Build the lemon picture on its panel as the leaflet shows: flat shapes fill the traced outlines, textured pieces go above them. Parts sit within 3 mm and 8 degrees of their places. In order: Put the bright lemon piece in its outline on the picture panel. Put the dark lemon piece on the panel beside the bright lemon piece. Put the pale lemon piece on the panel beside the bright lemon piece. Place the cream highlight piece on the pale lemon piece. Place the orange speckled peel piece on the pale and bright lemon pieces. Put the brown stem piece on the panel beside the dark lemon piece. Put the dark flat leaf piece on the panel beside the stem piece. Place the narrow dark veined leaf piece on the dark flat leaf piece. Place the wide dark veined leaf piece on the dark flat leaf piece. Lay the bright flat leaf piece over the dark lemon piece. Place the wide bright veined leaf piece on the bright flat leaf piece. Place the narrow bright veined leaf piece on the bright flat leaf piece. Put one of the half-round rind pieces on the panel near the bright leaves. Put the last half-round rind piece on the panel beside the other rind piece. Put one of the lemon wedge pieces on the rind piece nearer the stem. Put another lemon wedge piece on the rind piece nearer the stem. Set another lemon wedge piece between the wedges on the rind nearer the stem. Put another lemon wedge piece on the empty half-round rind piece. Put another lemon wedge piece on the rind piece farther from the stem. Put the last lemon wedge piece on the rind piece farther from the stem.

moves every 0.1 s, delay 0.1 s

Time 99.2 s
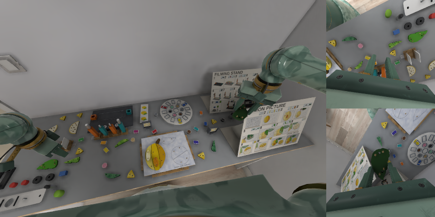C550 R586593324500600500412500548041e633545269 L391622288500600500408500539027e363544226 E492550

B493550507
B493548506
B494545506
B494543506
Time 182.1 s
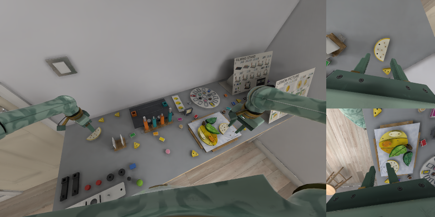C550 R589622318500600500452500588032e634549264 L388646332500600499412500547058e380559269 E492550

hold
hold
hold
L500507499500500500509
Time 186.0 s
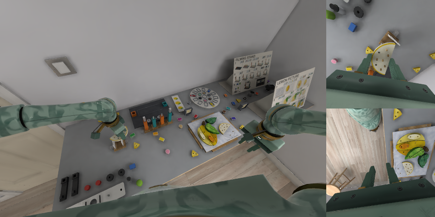C550 R592622296500600500452500588032e638534250 L447635315500600500426500568049e390555280 E492550

L559499477500515499500
L559500477499516499500
L559501479499515500500
L560503481500513500500
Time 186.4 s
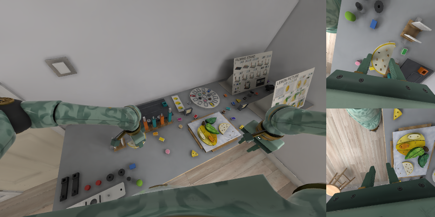C550 R592622296500600500452500588032e638534250 L475635305500600500445500583049e412558293 E492550

L561506484501508499500
L559509485
L553514488
L545516491
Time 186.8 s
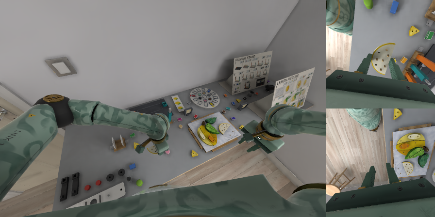C550 R592622296500600500452500588032e638534250 L497638299499600500453500588049e429561297 E492550

L532514494
L519511496
L508506499
hold
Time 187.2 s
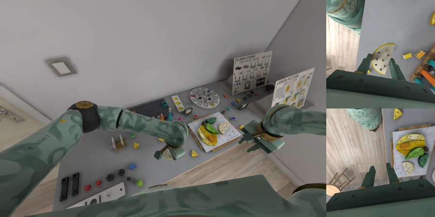C550 R592622296500600500452500588032e638534250 L512645296500600500453500588049e444567296 E492550

hold
hold
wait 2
B500498501
B500494502
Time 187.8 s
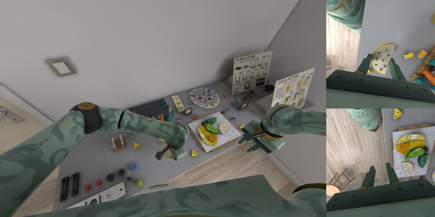C550 R592622296500600500452500588032e638534250 L513645296500600500453500588049e445567296 E492550

B500490503
B501485505
B501481506
B501477507
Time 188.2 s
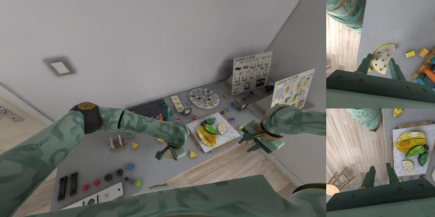C550 R592622296500600500452500588032e639534251 L513645296500600500453500588049e445567296 E492550

B501473508
B502469510
B502465511
B502462512
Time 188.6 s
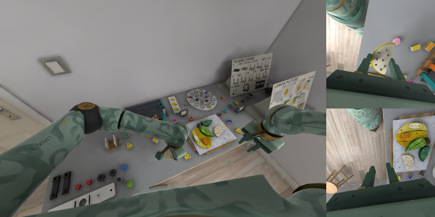C550 R592622296500600500452500588032e640534251 L513645296500600500453500588049e446567296 E492550

B502460513
B502457513
B502455514
B503453515
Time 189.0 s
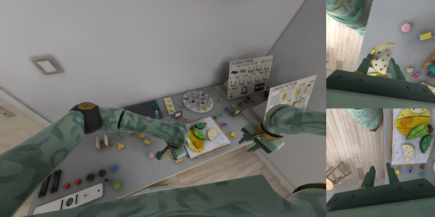C550 R592622296500600500452500588032e640534251 L513645296500600500453500588049e447567296 E492550

B503451515
B502450515
B502449516
B503449516
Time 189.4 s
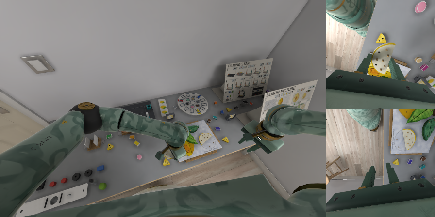C550 R592622296500600500452500588032e640534251 L513645296500600500453500588049e447567296 E492550

B503449515
B503449515
B503450516
B503451515
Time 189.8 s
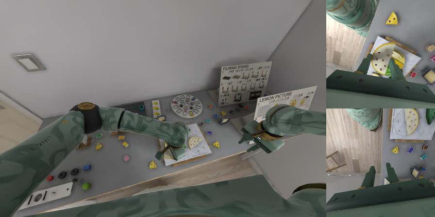C550 R592622296500600500452500588032e638534250 L512645296500600500453500588049e444567296 E492550

B502453515
B502455514
B502457513
B502460512
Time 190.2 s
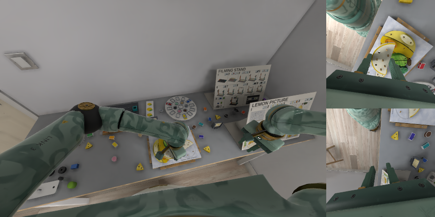C550 R592622296500600500452500588032e640534251 L512645296500600500453500588049e446567296 E492550

B502463512
B502466511
B502469509
B501473508
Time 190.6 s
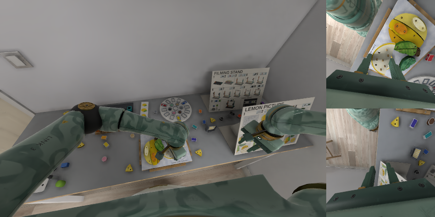C550 R592622296500600500452500588032e639534251 L512645296500600500453500588049e445567296 E492550

B501477507
B501481506
B501485505
B500490503
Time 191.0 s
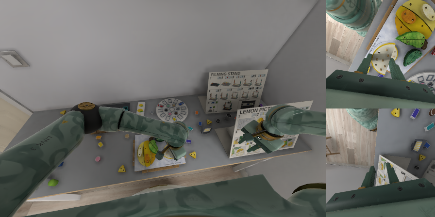C550 R592622296500600500452500588032e638534250 L512645296500600500453500588049e445567296 E492550

B500495501
hold
hold
hold
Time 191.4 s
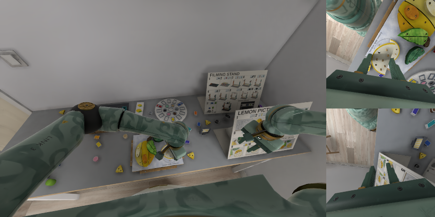C550 R592622296500600500452500588032e638534250 L512645296500600500453500588049e444567296 E492550

hold
hold
hold
L499506501
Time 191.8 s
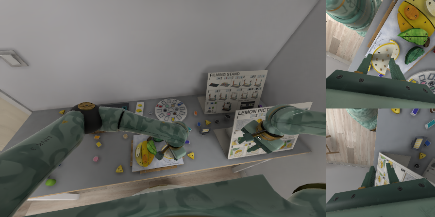C550 R592622296500600500452500588032e638534250 L512645296500600500453500588049e444567296 E492550

L498513502
L500519501
L502522499
L503518498
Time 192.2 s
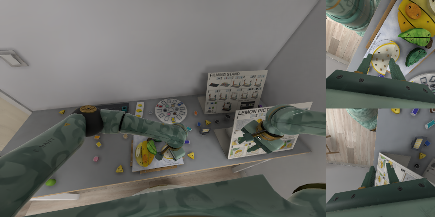C550 R592622296500600500452500588032e638534250 L512651297500600500453500588049e446572294 E492550

L502513499
L501509499
L500506500
L500504499
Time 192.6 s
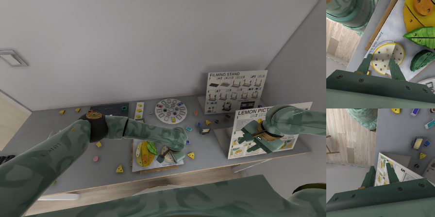C550 R592622296500600500452500588032e638534250 L513656296500600500453500588049e447574292 E492550

L500503499
hold
hold
hold
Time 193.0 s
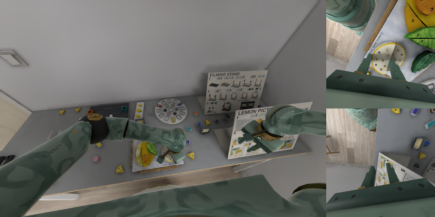C550 R592622296500600500452500588032e638534250 L513658296500600500453500588049e447575292 E492550

L499502499500499500500
L499505499
L499506499
L499505499
L500504500
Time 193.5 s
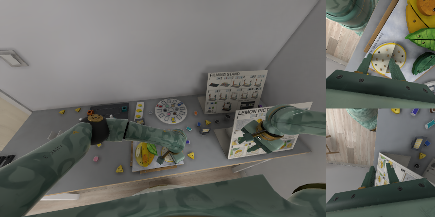C550 R592622296500600500452500588032e638534250 L513660296500600500452500588049e447577291 E492550

L501503500
L501502500
L500502501
hold
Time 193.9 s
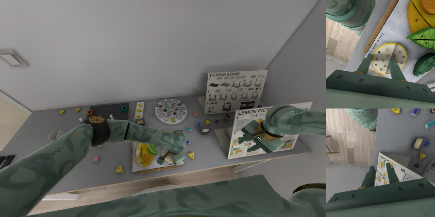C550 R592622296500600500452500588032e638534250 L513661296500600500452500588049e447577291 E492550

hold
L501500500
hold
hold
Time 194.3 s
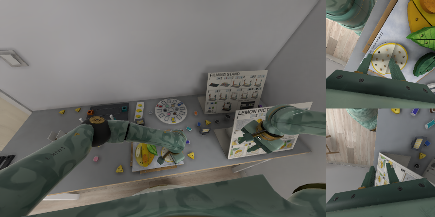C550 R592622296500600500452500588032e638534250 L513662296500600500452500588049e448578290 E492550

hold
L500500500500500500510
L500499500500500500509
hold
hold
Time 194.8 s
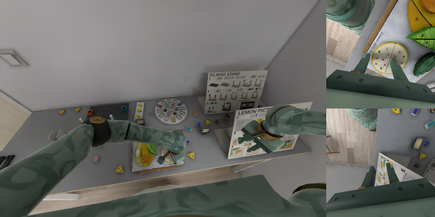C550 R592622296500600500452500588032e638534250 L513661296500600500452500588058e448578290 E492550

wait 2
L500499499
L500494499
L498488499
L494483499500501500500
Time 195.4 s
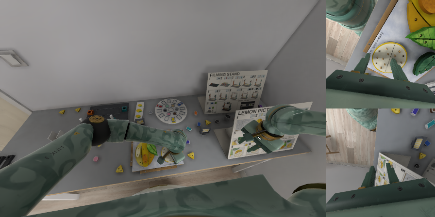C550 R592622296500600500452500588032e638534250 L513659296500600500452500588058e447576291 E492550

L487480498500502500500
L473476495500505500500
L460474492500507500500
L450481490499509500500
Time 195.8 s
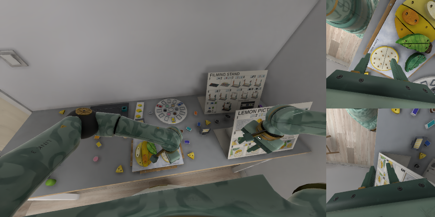C550 R592622296500600500452500588032e638534250 L503649294500600501458499591058e435569295 E492550

L445490489499510500500
L444496489499510501500
L444499488499510501500
L443500488499511501500
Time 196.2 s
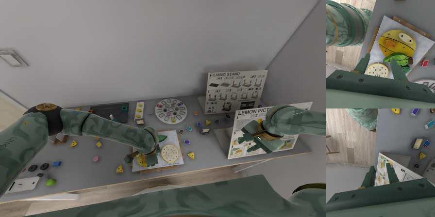C550 R592622296500600500452500588032e638534250 L480646290501600500472500596058e413565291 E492550

L443501488500511501500
L444502489500510500500
L445504489499510500500
L451507490499509501500
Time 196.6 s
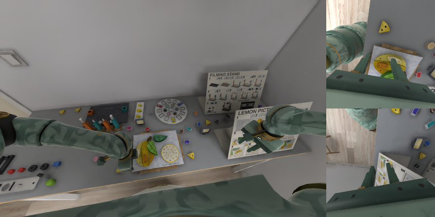C550 R592622296500600500452499588032e638534250 L459646285501600500485500599058e396562283 E492550

L458510491500508501500
L471511493500505500500
L482510496500503500500
L492508498
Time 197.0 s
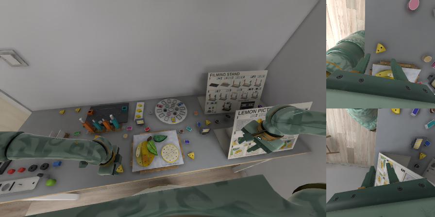C550 R592622296500600500452500588032e638534250 L443651282501600500496500600058e382560270 E492550

L497507500
L500505500
L500503500
hold
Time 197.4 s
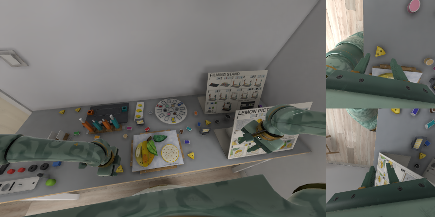C550 R592622296500600500452500588032e638534250 L442653282500600500496500600058e382561269 E492550

hold
hold
L500506500500500500493
L500514500
L500519500500501500500
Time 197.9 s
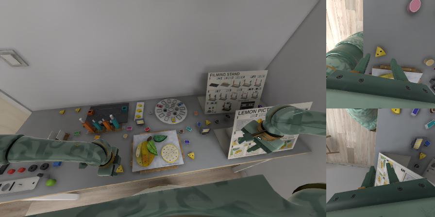C550 R592622296500600500452500588032e638534250 L442655282500600500496500600056e382562269 E492550

L501521500
L501519500
L500515500
L500510500
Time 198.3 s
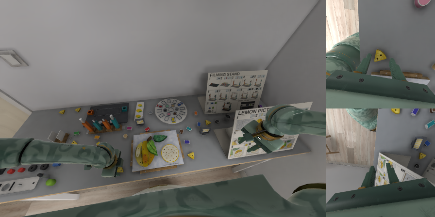C550 R592622296500600500452500588032e638534250 L442664282500600500497500600051e385568270 E492550

L500506500
hold
hold
hold
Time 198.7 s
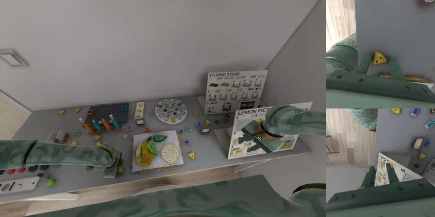C550 R592622296500600500452500588032e638534250 L442666282500600500497500600051e385569269 E492550

hold
hold
L500500499500500500470
hold
hold
L500499500
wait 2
